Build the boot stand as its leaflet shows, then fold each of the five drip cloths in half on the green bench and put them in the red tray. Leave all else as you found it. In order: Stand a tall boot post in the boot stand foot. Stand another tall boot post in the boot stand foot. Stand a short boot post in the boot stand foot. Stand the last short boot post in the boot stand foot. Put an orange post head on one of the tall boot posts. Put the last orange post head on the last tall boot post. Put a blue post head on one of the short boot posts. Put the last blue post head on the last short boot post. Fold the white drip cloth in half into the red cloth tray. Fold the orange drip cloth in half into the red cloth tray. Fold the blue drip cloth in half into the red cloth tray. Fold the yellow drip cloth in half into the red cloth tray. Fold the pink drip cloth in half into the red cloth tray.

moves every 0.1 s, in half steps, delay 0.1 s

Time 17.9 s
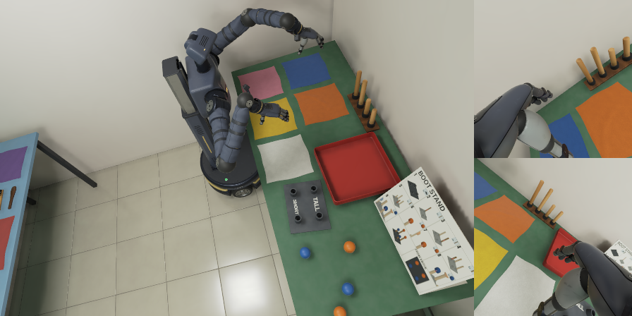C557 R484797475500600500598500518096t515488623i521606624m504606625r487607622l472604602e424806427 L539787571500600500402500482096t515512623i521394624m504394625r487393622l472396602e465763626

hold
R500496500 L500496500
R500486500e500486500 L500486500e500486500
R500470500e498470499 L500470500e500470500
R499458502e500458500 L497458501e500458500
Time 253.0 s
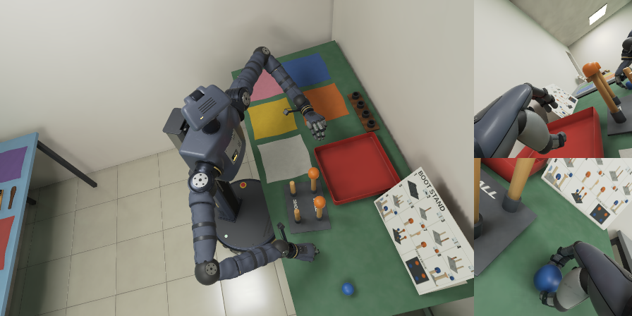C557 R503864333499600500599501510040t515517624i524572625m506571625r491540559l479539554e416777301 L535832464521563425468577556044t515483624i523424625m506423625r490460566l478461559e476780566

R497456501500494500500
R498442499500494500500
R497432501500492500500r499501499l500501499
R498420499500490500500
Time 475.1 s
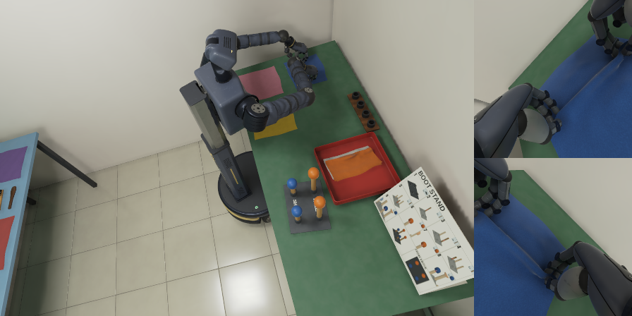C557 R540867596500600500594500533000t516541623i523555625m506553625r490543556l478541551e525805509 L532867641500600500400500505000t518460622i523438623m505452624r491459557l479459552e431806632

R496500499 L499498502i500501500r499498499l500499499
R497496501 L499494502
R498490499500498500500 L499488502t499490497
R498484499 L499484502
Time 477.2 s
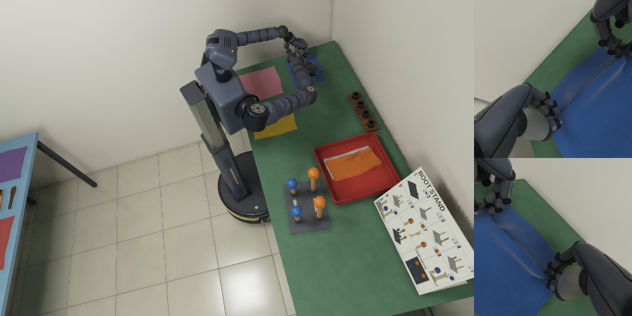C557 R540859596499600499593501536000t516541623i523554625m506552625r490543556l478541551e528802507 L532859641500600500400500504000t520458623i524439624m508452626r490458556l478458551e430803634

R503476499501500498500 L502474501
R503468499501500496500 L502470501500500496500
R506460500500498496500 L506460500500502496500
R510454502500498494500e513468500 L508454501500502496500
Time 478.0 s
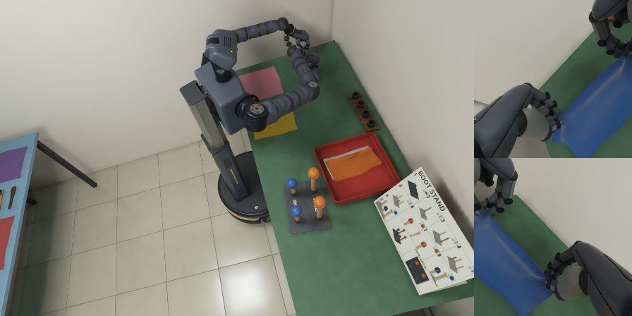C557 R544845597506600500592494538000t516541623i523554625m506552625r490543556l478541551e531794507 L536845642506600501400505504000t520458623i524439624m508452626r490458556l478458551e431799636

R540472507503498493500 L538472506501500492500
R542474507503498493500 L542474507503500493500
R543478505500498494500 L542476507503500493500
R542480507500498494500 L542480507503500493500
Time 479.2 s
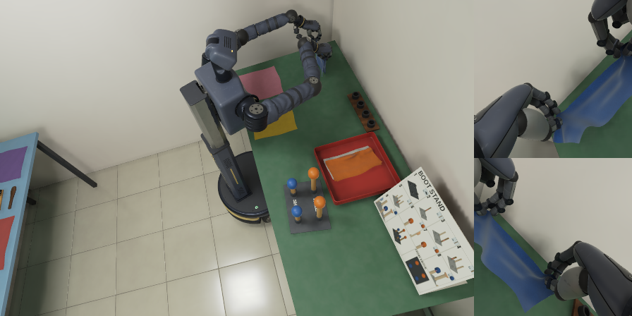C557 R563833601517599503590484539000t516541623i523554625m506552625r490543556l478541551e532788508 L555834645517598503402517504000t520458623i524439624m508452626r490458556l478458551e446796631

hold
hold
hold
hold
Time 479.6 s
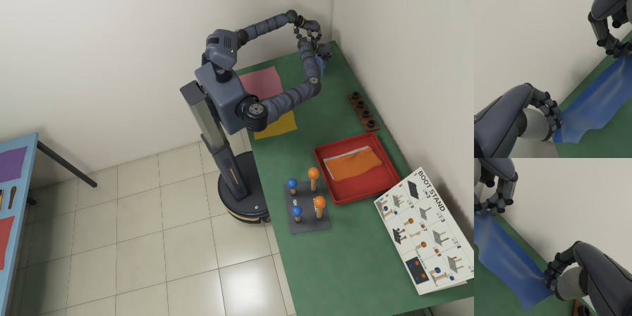C557 R563833601517599503590484539000t516541623i523554625m506552625r490543556l478541551e532788508 L555834645517598503402517504000t520458623i524439624m508452626r490458556l478458551e446796631

hold
L500498500
hold
hold
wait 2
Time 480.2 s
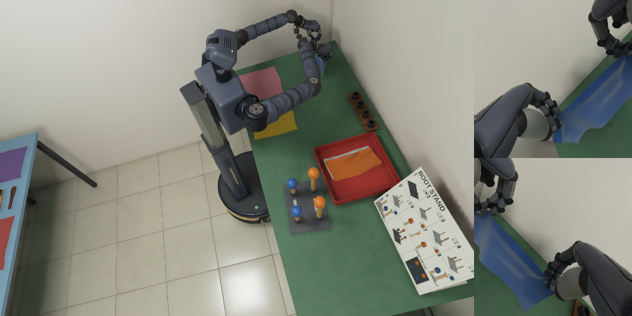C557 R563833601517599503590484539000t516541623i523554625m506552625r490543556l478541551e532788508 L555833645517598503402517504000t520458623i524439624m508452626r490458556l478458551e446796631

hold
R500508500 L500504500
R500518500501500498500 L500508500
R498528499e498508499 L498512499501500498500e495500502
R494532498499498497500 L494516498
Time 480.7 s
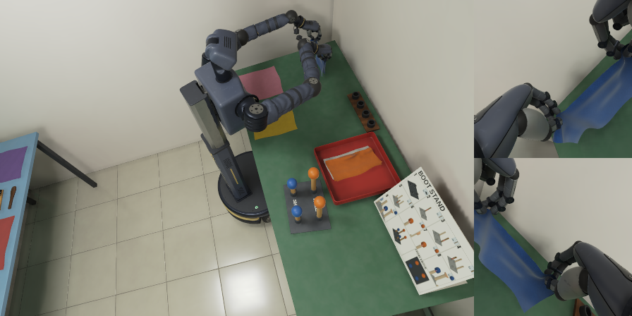C557 R563836601517598503590483539000t516541623i523554625m506552625r490543556l478541551e532789508 L555835645517598503402517504000t520458623i524439624m508452626r490458556l478458551e446796631

R482530496500498496500 L482516496501500496500
R471526493 L469518492
R462518492501500496500 L462514494
R460516491 L460514493499502497500
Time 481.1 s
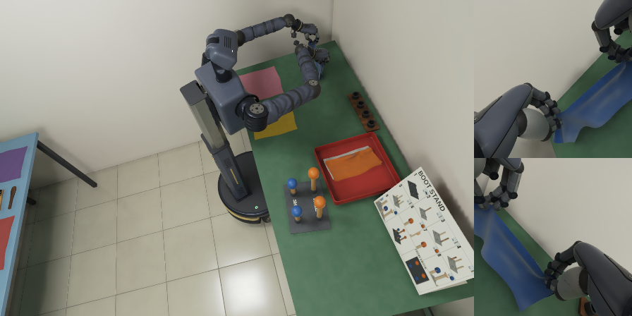C557 R559842600520598503590481540000t516541623i523554625m506552625r490543556l478541551e532792507 L551838644519598504402519504000t520458623i524439624m508452626r490458556l478458551e440798633

R460514491501500498500 L460514491
R460514491 L460514493501500498500
R460516493501500498500 L460516493501500498500
R462518494e496510500 L462518492
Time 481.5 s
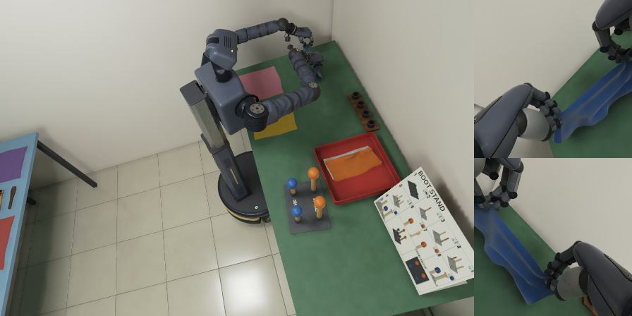C557 R551845598521598504589479540000t516541623i523554625m506552625r490543556l478541551e531795506 L543841643521598504402520505000t520458623i524439624m508452626r490458556l478458551e431800635

R463520495499500497500e494508504 L466522494499500497500
R468526494499500497500e492512503 L468528494
R471530493e492516503 L470532495501502498500
R471530493501500498500e491520501 L471532493501502498500
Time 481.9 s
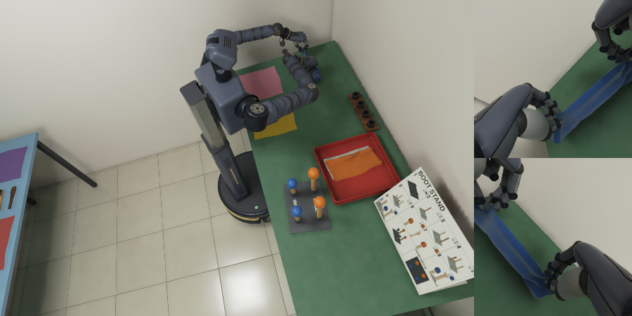C557 R543850597523597504589477540000t516541623i523554625m506552625r490543556l478541551e530798507 L535847641522597504403522505000t520458623i524439624m508452626r490458556l478458551e422802636

R471528493e487530500 L470532495501500498500
R470528495501500498500e482538497 L470532495
R471528493e483534500 L470532495501500498500
R471530493e485528501 L472532494
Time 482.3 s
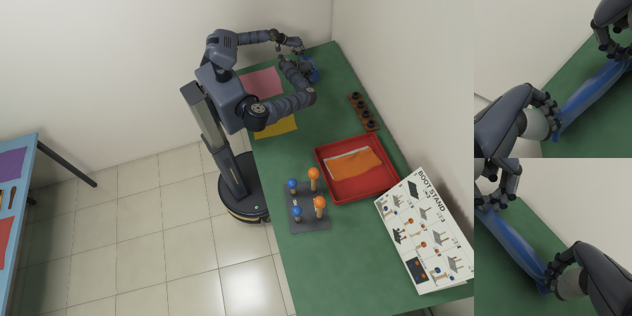C557 R538855596524597504589476540000t516541623i523554625m506552625r490543556l478541551e527804507 L529853640524597505403523505000t520458623i524439624m508452626r490458556l478458551e416803636

R472530496501500498500e483532500 L472534496501500498500
R472528496e479536499 L472532494
R474522495e482530497 L472530494
R477516493 L476524495
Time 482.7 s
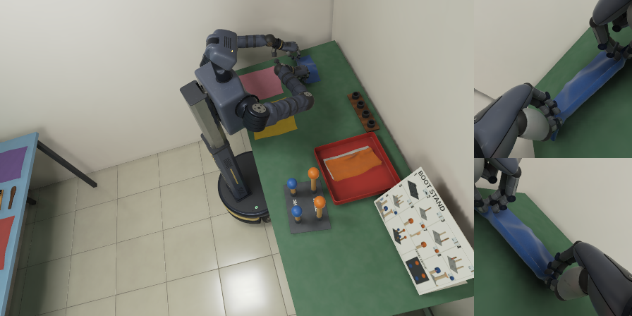C557 R531862595525597505589475539000t516541623i523554625m506552625r490543556l478541551e524811507 L523860639525597505403525506000t520458623i524439624m508452626r490458556l478458551e410804636

R482512496 L482520496
R488508498 L488514498
hold
hold
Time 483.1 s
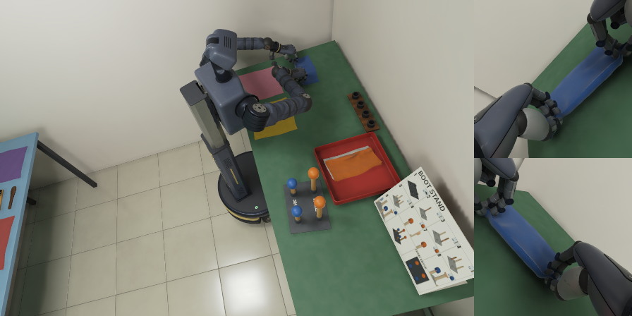C557 R527865594525597505588475539000t516541623i523554625m506552625r490543556l478541551e522813506 L519865638525597505403525506000t520458623i524439624m508452626r490458556l478458551e407805635

R498500499
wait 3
R506492500 L504492501
R510484502 L510484502499500502500
R516476502499500502500 L516476502
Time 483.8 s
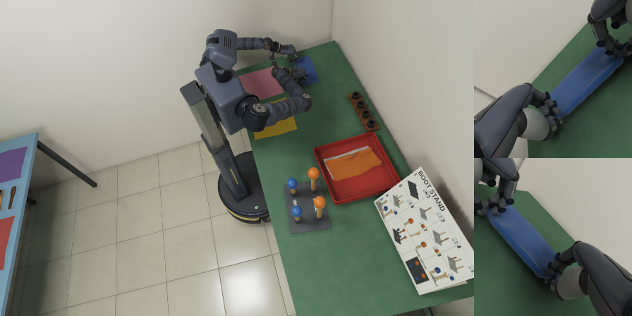C557 R527864594525597505588475539000t516541623i523554625m506552625r490543556l478541551e522813506 L519864638525597505403525506000t520458623i524439624m508452626r490458556l478458551e407805635

R523472502499500504500 L522468504499500504500
R530462505498500506500 L528458504498500506500
R535454505498500506500 L535450505500500506500
R537448505500500506500e522466498 L537442505500500506500
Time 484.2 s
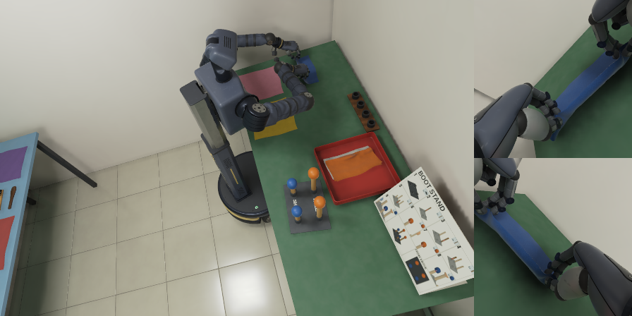C557 R532858595523597504589478540000t516541623i523554625m506552625r490543556l478541551e524810506 L524857639522597504403522505000t520458623i524439624m508452626r490458556l478458551e411803636

R537442505500500506500e524460498 L537436505500500506500
R532438501500502506500e525448501 L531430503500502506500
R522436498500502506500e525446501 L525428501500502506500
R511432493498502506500e520454499 L515424495498502506500e525468507
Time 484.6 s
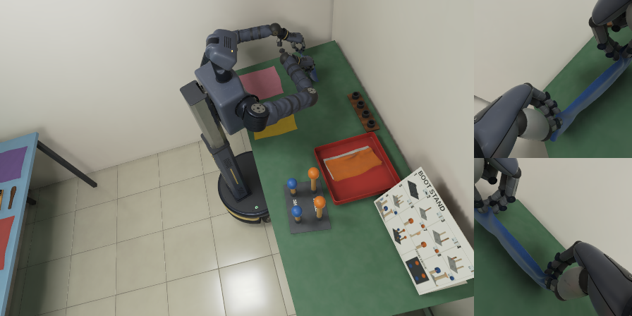C557 R539846596518598503590482539000t516541623i523554625m506552625r490543556l478541551e529802506 L531844640517598503402517506000t520458623i524439624m508452626r490458556l478458551e420800637

R498432489498504506500e513466499 L506426489499504504500
R486434482499506504500 L495428485501506503500
R477438476499508502500 L486434480501508503500
R469446473500508500500 L479442475499508502500
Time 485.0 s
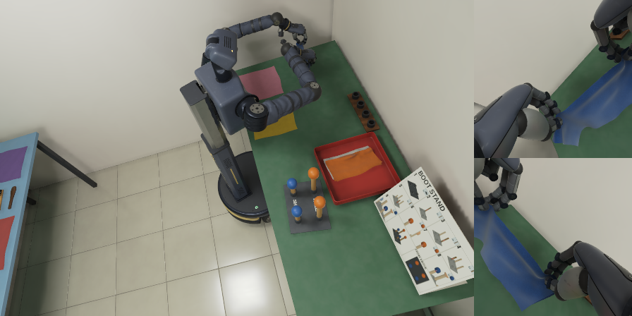C557 R540834594515599502592486537000t516541623i523554625m506552625r490543556l478541551e532793506 L533831639515599502401515508000t520458623i524439624m508452626r490458556l478458551e423794639

R465454474500508500500 L478452474499508502500
R468462477499506502500 L479462477500506500500
R473470481497506501500e506472502 L481470482498506499500
R480478484e505470504 L486478486
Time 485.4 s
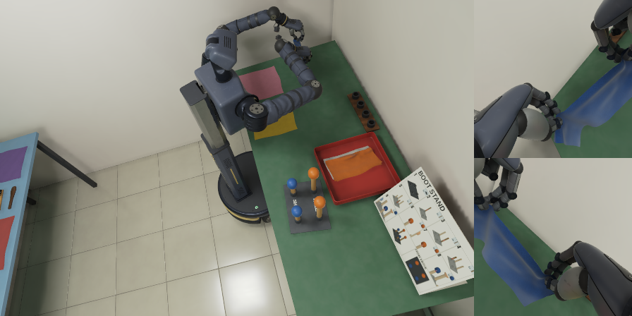C557 R532822588514599502594486532000t516541623i523554625m506552625r490543556l478541551e533791506 L528818633514599502402514514000t520458623i524439624m508452626r490458556l478458551e421790640

R485484488498502499500e503478503 L491484490499504502500
R492492493500502500500e502488501 L496492494
Re503492499
L500500500
